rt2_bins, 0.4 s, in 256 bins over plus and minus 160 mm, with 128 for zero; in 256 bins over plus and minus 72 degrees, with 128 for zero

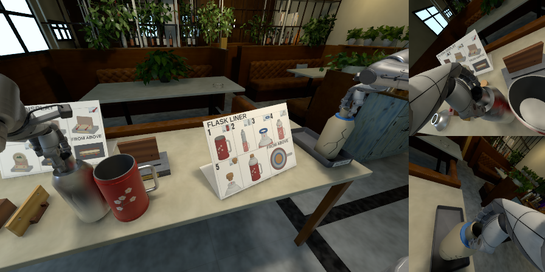R 576 -779 244, 0 0 -100, 82 -58 0, 35, tips 14 24 134, 25 75 135, 7 76 136, -11 47 60. L 536 265 240, 0 0 -100, -93 -37 0, 50, tips 13 -18 134, 26 -84 136, 7 -84 135, -11 -43 72. Base. Camera 140 -24 520, 81 -21 -55, -25 -97 0

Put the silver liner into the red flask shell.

0 128 128 129 128 128 128 205 128 122 132 129 132 130 129 132 130 128 128 128 128 128 128 128 128 128 137 128 126 128 128 130 128 128 128 128 128 128 128 128 128 128
